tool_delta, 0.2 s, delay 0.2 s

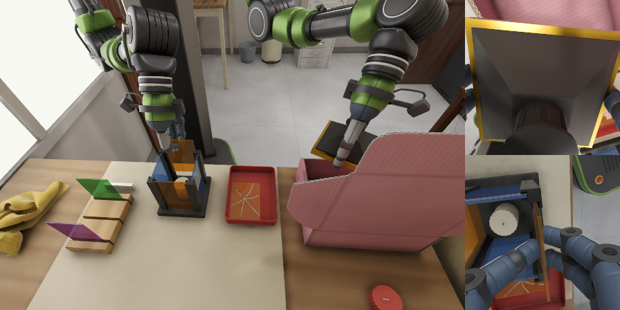R -152 374 381, 0 99 12, 9 -12 99, 0, tips 0 -8 144, 12 6 147, -12 6 146. L 229 346 339, 0 100 0, -57 0 -82, 107, tips 0 62 146, 12 -63 147, -12 -63 147. Base. Camera 547, -3 74 67, 100 4 0

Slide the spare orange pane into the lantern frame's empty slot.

R500496537500500500500t500517491i500484492m500485492 L500500499500500500485t500481503i500517502m500517502 B500500500
